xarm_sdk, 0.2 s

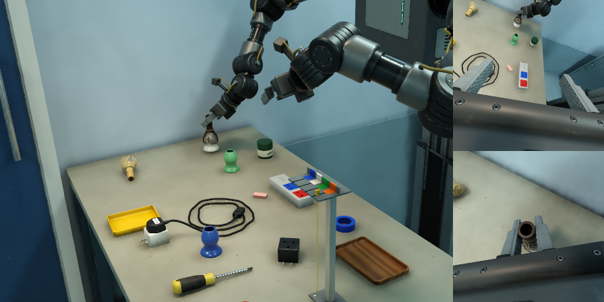R 524 -534 911, 60 -43 -68, -58 -81 0, 21. L 464 127 1207, -6 -86 -50, -98 -5 20, 110. Camera 928 1323 1611, -23 -89 -40, -96 27 -6
right.set_servo_cartesian([523.9, -533.6, 911.3, 179.9, -47.3, -35.7])
right.set_gripper_position(164)
left.set_servo_cartesian([463.9, 127.1, 1207.2, 158.2, -57.5, -68.7])
left.set_gripper_position(850)

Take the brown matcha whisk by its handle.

right.set_servo_cartesian([524.6, -532.1, 913.7, 179.9, -47.3, -31.9])
right.set_gripper_position(138)
left.set_servo_cartesian([464.2, 127.8, 1207.0, 158.2, -57.5, -68.7])
